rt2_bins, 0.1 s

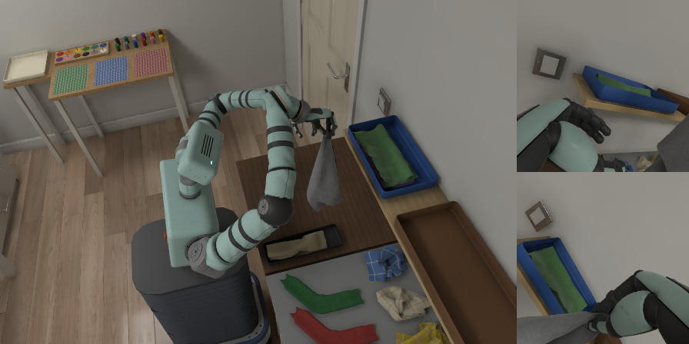R 504 -46 1358, 26 -24 -94, 97 7 25, 0, tips 12 35 105, 18 39 105, 3 38 105. L 499 155 1169, 0 -93 -38, -100 0 -1, 33, tips 13 -17 104, 18 -62 105, 4 -62 105. Base. Camera 181 -884 2262, 8 64 -76, 97 -22 -9

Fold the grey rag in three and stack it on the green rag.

0 128 128 128 119 130 139 254 128 128 128 128 128 128 128 128 128 128 127 128 127 128 128 152 128 128 128 128 128 128 128 128 128 128 128 128
